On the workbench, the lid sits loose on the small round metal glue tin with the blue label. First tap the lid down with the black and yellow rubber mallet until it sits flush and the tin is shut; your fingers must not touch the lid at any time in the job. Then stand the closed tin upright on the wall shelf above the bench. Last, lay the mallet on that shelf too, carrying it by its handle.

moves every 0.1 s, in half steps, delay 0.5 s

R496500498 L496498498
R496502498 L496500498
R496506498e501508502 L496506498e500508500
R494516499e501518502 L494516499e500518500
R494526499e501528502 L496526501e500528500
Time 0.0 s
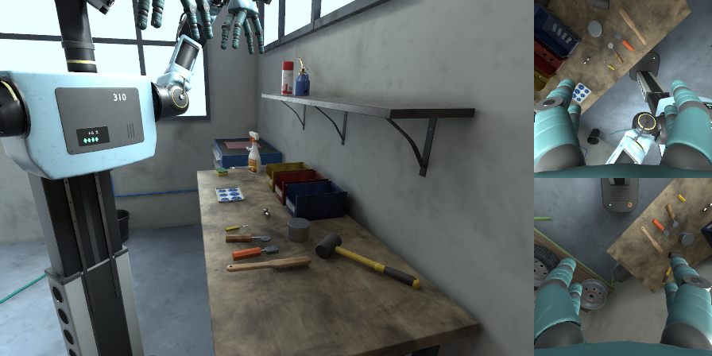C518 R457477405500600500551500586112t519434631i519566631m481566631r481434631e391453380 L483478474500600500450500414111t519566631i519434631m481434631r481566631e437460522

R496536501e503538500 L496534501e500538500
R497544500e503546500 L497544500e502546499
R496554498e502552499 L496554498e501552502
R496562498e498554497 L496562498e501558504
R496564498e496554495 L496564498e501560504
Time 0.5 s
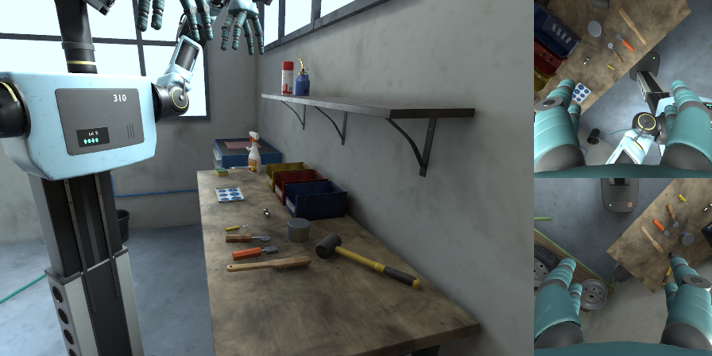C518 R457478405500600500551500586112t519434631i519566631m481566631r481434631e391454380 L483479473500600500450500414111t519566631i519434631m481434631r481566631e437461522

R494560499e499554498 L496558498e501558504
R494554499e500554500 L494554499e501556502
R494552499e501554502 L494552499e500554500
R496552498e501554502 L496554498e500554500
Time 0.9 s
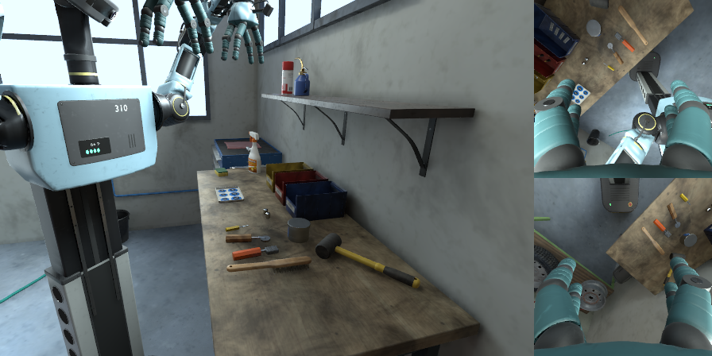C518 R457486405500600500551500586112t519434631i519566631m481566631r481434631e391461380 L483486474500600500450500414111t519566631i519434631m481434631r481566631e437468522

R496552498e503554500 L496552498e500552497
R496554498e502554499 L497552500e502554499
R496552498e503556500 L497550500e502554499
R497554500e501556502 L497554500e500556500
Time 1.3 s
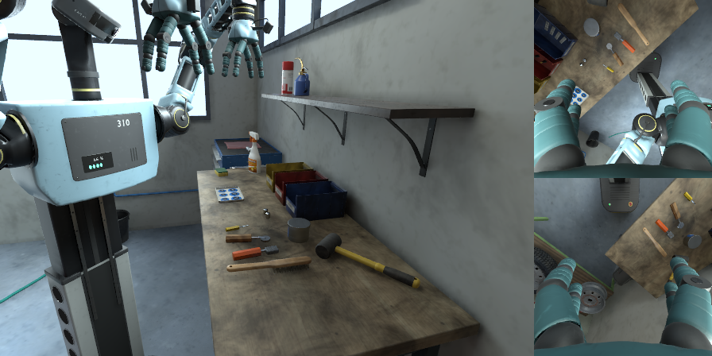C518 R457496405500600500550500586112t519434631i519566631m481566631r481434631e390470379 L483496474500600500450500414111t519566631i519434631m481434631r481566631e437477522

R497552500e501556502 L496552498e500554500
R496552501e501554502 L494552499e500554500
R494550499e501554502 L494550499e502554499
R496554498e500554500 L496554498e500556500
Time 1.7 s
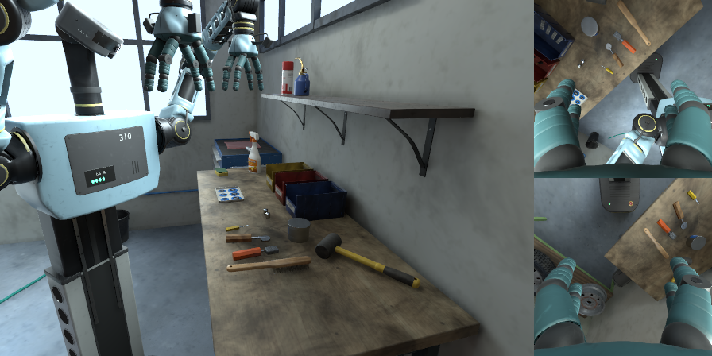C518 R457505405500600500551500586112t519434631i519566631m481566631r481434631e390478379 L483505474500600500450500414111t519566631i519434631m481434631r481566631e437486522

R496554498e502556499 L496554498e502554499
R496554498e502556499 L497552500e502554499
R496554498e502556499 L497554500e500556500
R497552500e501556502 L497552500e502554499
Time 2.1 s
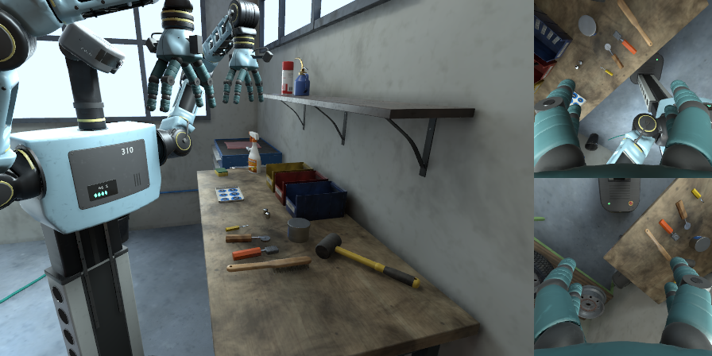C518 R457513405500600500551500586112t519434631i519566631m481566631r481434631e390487380 L483514474500600500450500414111t519566631i519434631m481434631r481566631e437495522

R497554500e500554500 L496554498e500554500
R496552501e501554502 L496550498e500552500
R494554499e500554500 L496552498e500554500
R496554498e500556500 L496552498e500556500
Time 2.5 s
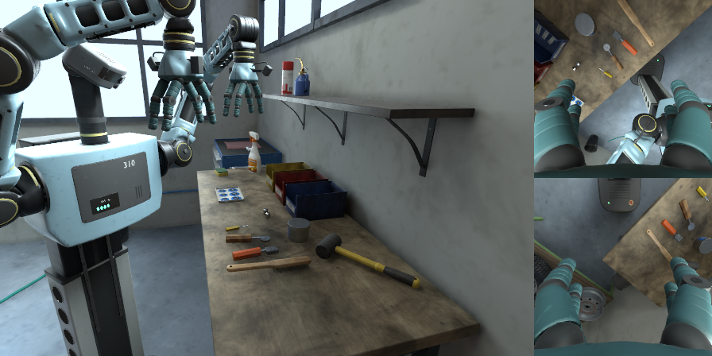C518 R457522405500600500551500586112t519434631i519566631m481566631r481434631e390496379 L483523474500600500450500414111t519566631i519434631m481434631r481566631e437504522

R496554498e501556502 L497554500e500556500
R496554498e501556502 L497554500e500556500
R497554500e500556500 L497554500e500556500
R497554500e502556499 L494554499e500556500
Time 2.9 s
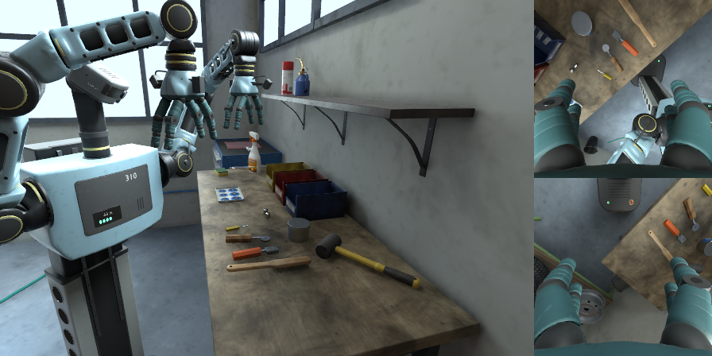C518 R457531405500600500551500586112t519434631i519566631m481566631r481434631e390505379 L483532474500600500450500414111t519566631i519434631m481434631r481566631e437513522

R497554500e502556499 L494554499e500556500
R496552498e501556502 L496552498e502554499
R496552498e501556502 L497550500e502554499
R496548498e502556503 L497548500e500554497
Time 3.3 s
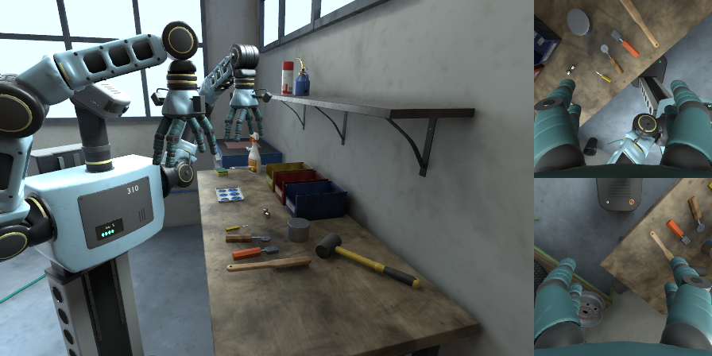C518 R457540405500600500551500586112t519434631i519566631m481566631r481434631e390514380 L483541474500600500450500414111t519566631i519434631m481434631r481566631e437522522

R497544500e505558503 L497542500e501552494
R497536500e507550505 L496534498e501544494
R497526500e505536503 L496524498e502530496
Re501518502 L496514498e502518499
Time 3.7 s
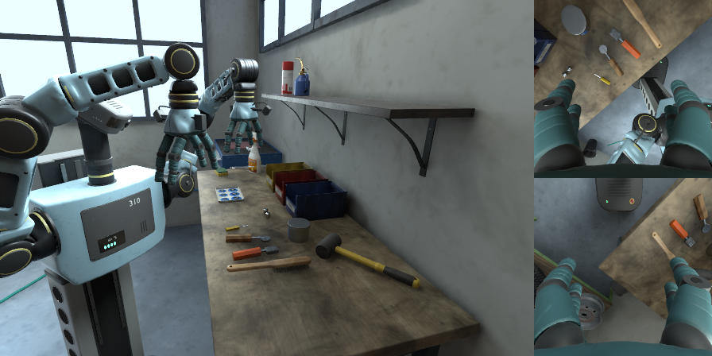C518 R457549405500600500551500586112t519434631i519566631m481566631r481434631e390523379 L483550474500600500450500414111t519566631i519434631m481434631r481566631e437531522

Le500508500
hold
hold
L497500500
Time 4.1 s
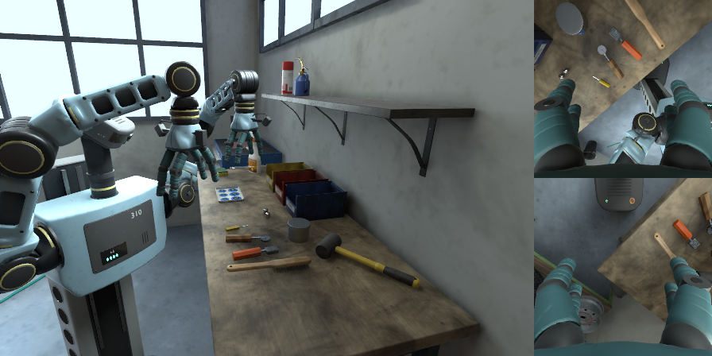C518 R457557405500600500551500586112t519434631i519566631m481566631r481434631e391532380 L483557474500600500450500414111t519566631i519434631m481434631r481566631e437539522

hold
hold
L534530488506502495500t500492500i500508500m500508500r500492500e534508498
L573562476514506489500t500488500i500512500m500512500r500488500e553508486
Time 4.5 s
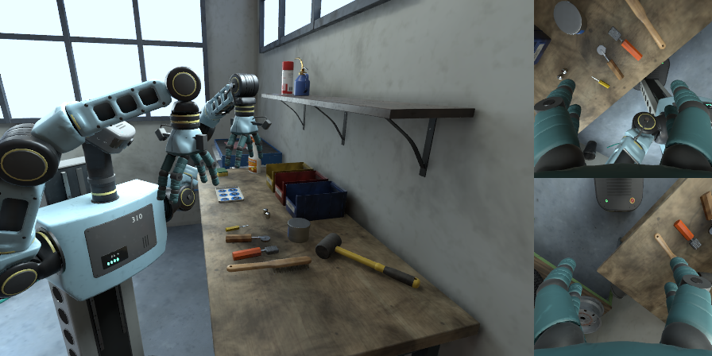C518 R457558405500600500551500586112t519434631i519566631m481566631r481434631e391535380 L483559473500600500450500414111t519566631i519434631m481434631r481566631e437541521

L606586467519508485500t500488500i500512500m500512500r500488500e566506473
R499502498 L620594461519508482500t500489500i500511500m500511500r500489500e574510467
L621594460518508481500t500489500i500511500m500511500r500489500e576512460
L619594460519508479500t500489500i500511500m500511500r500489500e582520458
L619592460519510479500t500489500i500511500m500511500r500489500e582524453
L620590458519510479500t500489500i500511500m500511500r500489500e587534449
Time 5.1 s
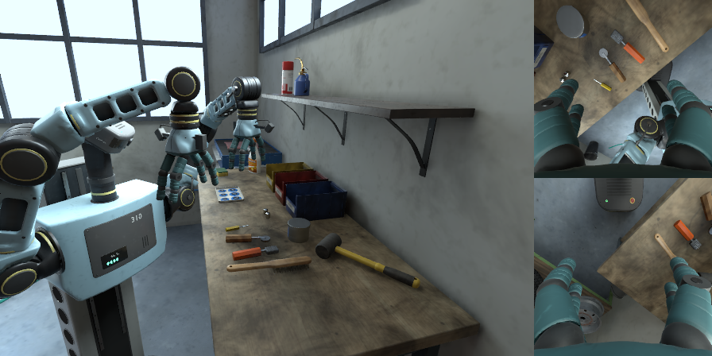C518 R456558405500600500551500586112t519434631i519566631m481566631r481434631e391535380 L487563472502600503449503414103t519559631i519440631m481440631r481560631e441542521

L625590457518510478500t500489500i500511500m500511500r500489500e588542443
L623590456518508478500t500488500i500511500m500511500r500489500e587550439
L623590456518508478500t500495500i500511500m500511500r500489500e583558434
L623588456515508478500t500495500i500505500m500505500r500495500e581568431
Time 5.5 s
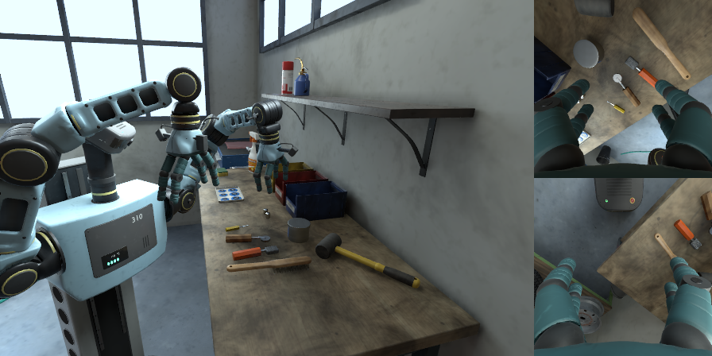C518 R457559405500600500551500586112t519434631i519566631m481566631r481434631e391534380 L508578466511598514446518418076t519545631i519453631m481453631r481547631e453544514

L622588457515508478500i500505500m500505500r500495500e571568426
L617588464514508479500t500491498i500510497m500510497r500490497
L604592476514506482500t500498499i500502499m500502499r500498499
L586594493509506485500t500501500i500501500m500501500e540558451
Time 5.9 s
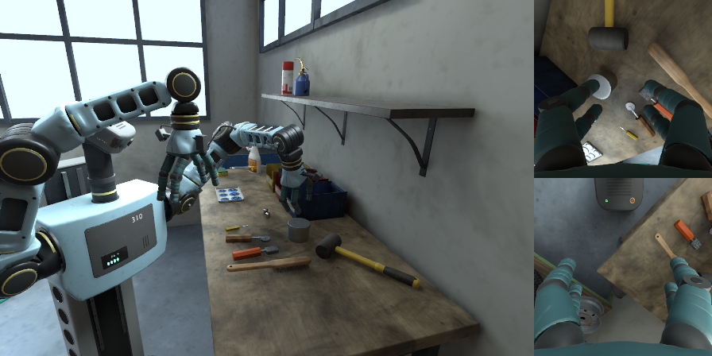C518 R457559405500600500551500586112t519434631i519566631m481566631r481434631e391534380 L528593460521595524445532423050t519532631i519465631m481465631r481535631e467549505

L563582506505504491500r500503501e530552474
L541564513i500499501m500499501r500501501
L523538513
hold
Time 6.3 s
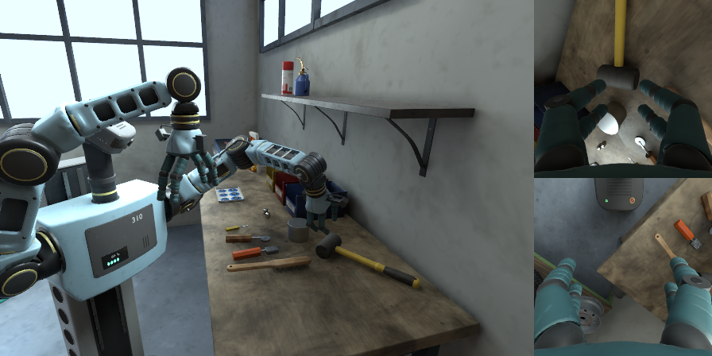C518 R457559405500600500551500586112t519434631i519566631m481566631r481434631e391534380 L549607454532589532446545429036t519526631i519473631m481473631r481527631e479560493

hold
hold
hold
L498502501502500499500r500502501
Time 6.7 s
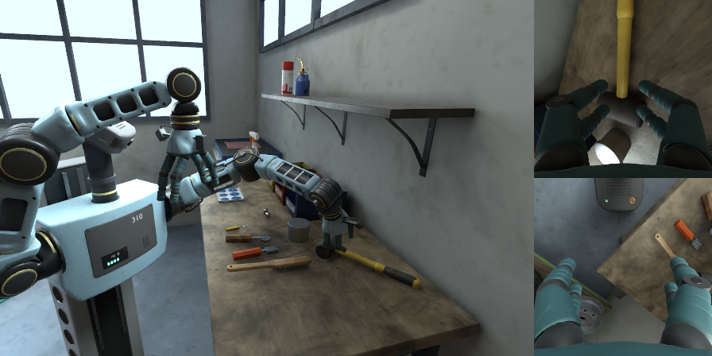C518 R457559405500600500551500586112t519434631i519566631m481566631r481434631e391534380 L561621453537586535447551432036t519527631i519474631m481474631r481527631e485568487

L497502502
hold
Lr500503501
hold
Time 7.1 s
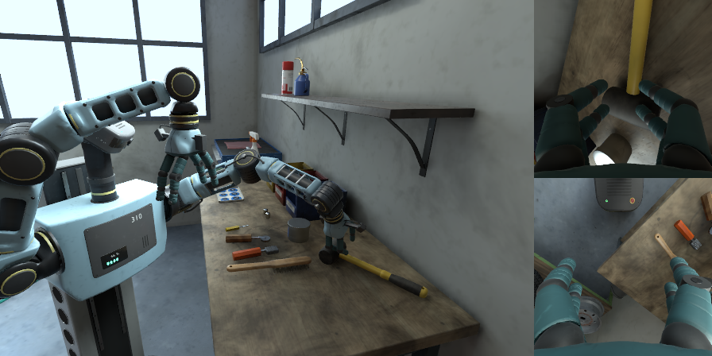C518 R456559405500600500551500586112t519434631i519566631m481566631r481434631e391534380 L562623454538586535447551432036t519527631i519474631m481474631r481525631e485569487

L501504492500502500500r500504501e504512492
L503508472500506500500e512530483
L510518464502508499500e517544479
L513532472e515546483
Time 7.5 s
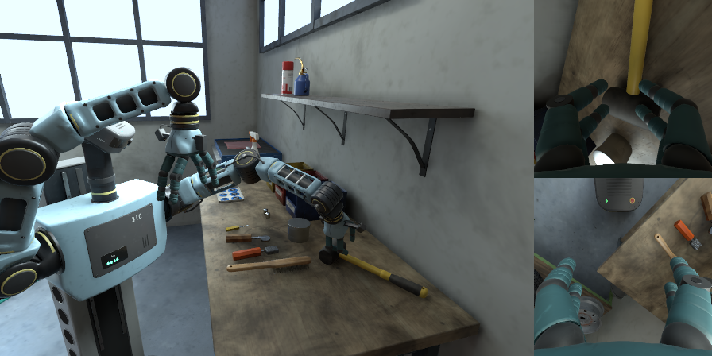C518 R457559405500600500551500586112t519434631i519566631m481566631r481434631e391534380 L562623454538585535447551432036t519527631i519474631m481474631r481525631e485569487

L512534486500504497500r500499500
L508524497
L503510500499502498500
hold
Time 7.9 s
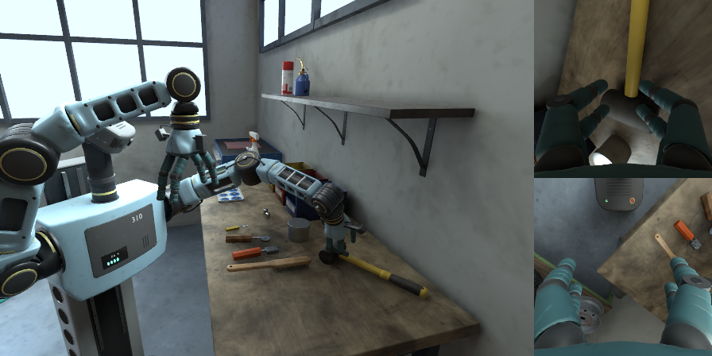C518 R457559405500600500550500586112t519434631i519566631m481566631r481434631e391534380 L563624452539586534446551433036t519527631i519474631m481474631r481527631e486570486

L497498500
hold
hold
hold
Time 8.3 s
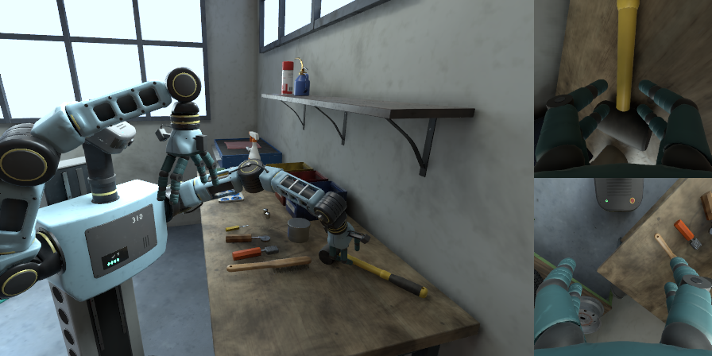C518 R457559405500600500551500586112t519434631i519566631m481566631r481434631e391534380 L565629449540585534445552435036t519527631i519474631m481474631r481527632e488576484

L494498499
L494496499
hold
L496496498
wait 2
L503516508
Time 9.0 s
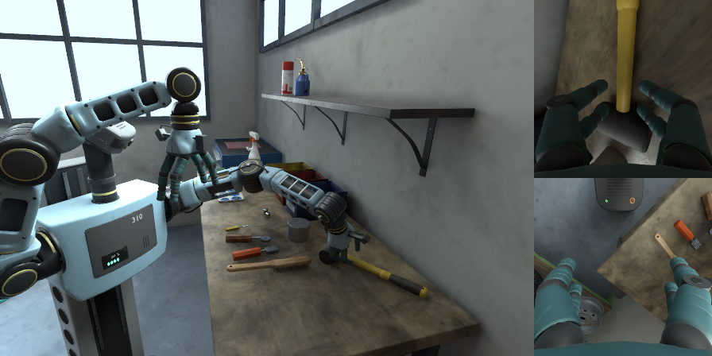C518 R457559405500600500551500586112t519434631i519566631m481566631r481434631e391534380 L566629449540585533445552435036t519527631i519474631m481474631r481527632e488576484

L510530515e503508498
L510530515e502506496
L505518509
hold
hold
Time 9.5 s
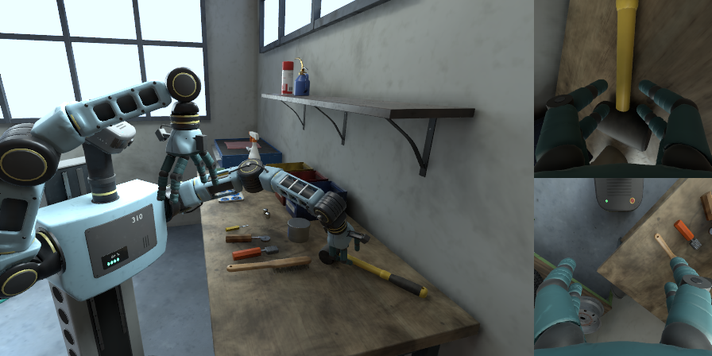C518 R457559405500600500551500586112t519434631i519566631m481566631r481434631e391534380 L565629449540585533445552435036t519527631i519474631m481474631r481527632e488576484

hold
hold
hold
L503504500497502500500
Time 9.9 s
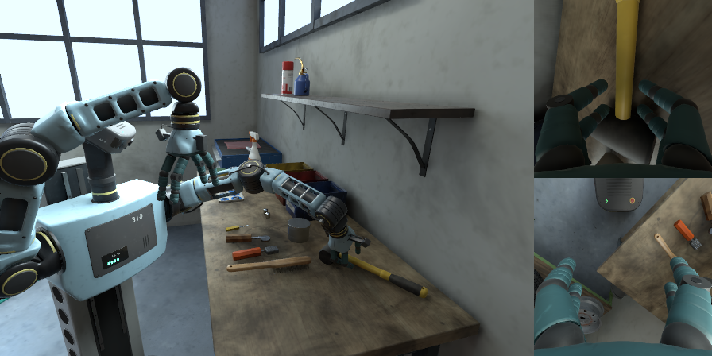C518 R457559405500600500551500586112t519434631i519566631m481566631r481434631e391534380 L567633451540585534445552435036t519527631i519474631m481474631r481527632e488577484

L506510501494502499500
L506510501
hold
hold
hold
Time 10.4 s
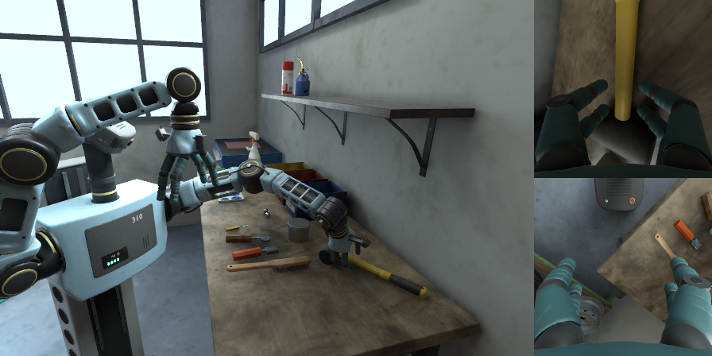C518 R457559405500600500551500586112t519434631i519566631m481566631r481434631e391534380 L567634451540585533445552435036t519527631i519474631m481474631r481527632e488577484

hold
Lr500500499
hold
hold
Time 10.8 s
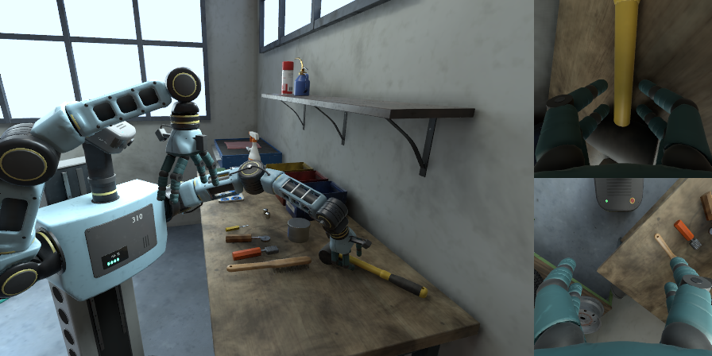C518 R457559405500600500551500586112t519434631i519566631m481566631r481434631e391534380 L568635451541586531444550434036t519527631i519474631m481474631r481526631e488578484

Lt500495500i500506500m500506500r500495500
L497494500r500496501
Lt500495500
Lt500495500i500506500m500506500r500495500
Lt500495500i500506500m500506500r500494500
Lt500495500i500506500m500506500r500494500
Lt500500499i500506500m500501500r500495500
Lt500501500i500506500r500497500
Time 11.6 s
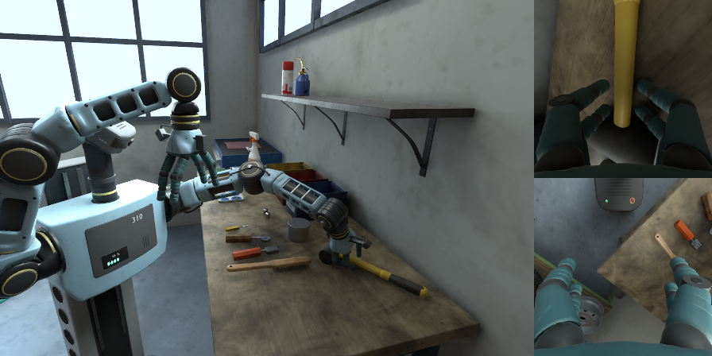C518 R457559405500600500551500586112t519434631i519566631m481566631r481434631e391534380 L568635451541586531444550434029t519523631i519477631m481477631r481523631e488578484

Lt500487495i500517493m500519492r500483493
Lt500475489i500531481m500535481r500467482
L497480500t500468482i500541468m500544469r500457469
L494442499498500501500t500470483
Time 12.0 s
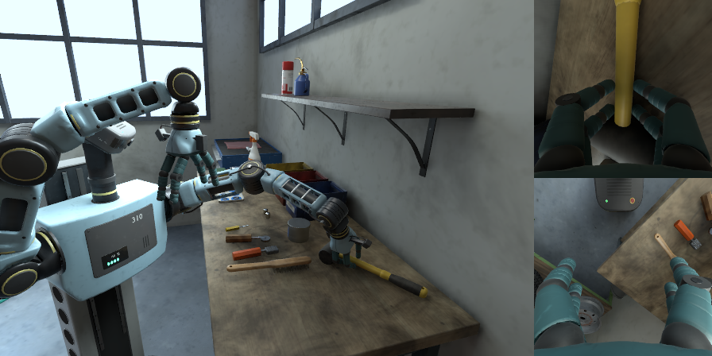C518 R457559405500600500551500586112t519434631i519566631m481566631r481434631e391534380 L568635451541586531444550434019t519519632i519484631m481482632r481518631e488578484

L487408503497492502500i500540470m500542470e492476496
L469386506493482508500t500472485e489472496
L447388514486468511500i500540469
L428398519478452517500
L415414521472440520500
L410424518468432520500
